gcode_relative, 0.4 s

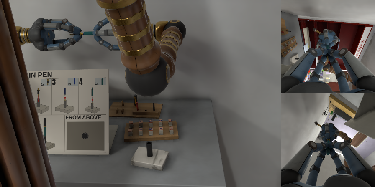R 652 -10 365, -9 100 1, -95 -9 29, 8, tips 0 -13 178, 14 0 179, 0 14 178, -13 0 178. L 642 74 366, 10 -100 0, 75 8 65, 5, tips 0 12 179, 14 -1 179, 0 -13 179, -11 -1 179. Base. Camera -423 -435 674, 86 23 -45, 22 -97 -7

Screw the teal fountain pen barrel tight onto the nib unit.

T1 G91 G1 X-0.7 Y2.7 Z-0.6 A0.0 B0.0 C0.0 S0.0
T2 G91 G1 X0.0 Y0.0 Z0.0 A0.0 B0.0 C0.0 S0.0
